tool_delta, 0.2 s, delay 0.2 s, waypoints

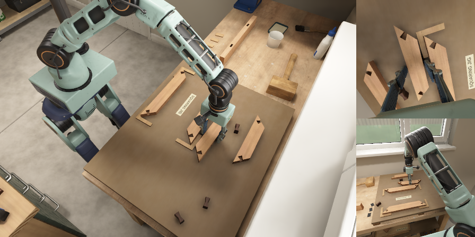R 126 796 462, 0 100 0, -81 0 59, 57. Base. Camera 864, 0 83 56, 100 0 0

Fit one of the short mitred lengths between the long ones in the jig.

R500500499499500499476 B500500500
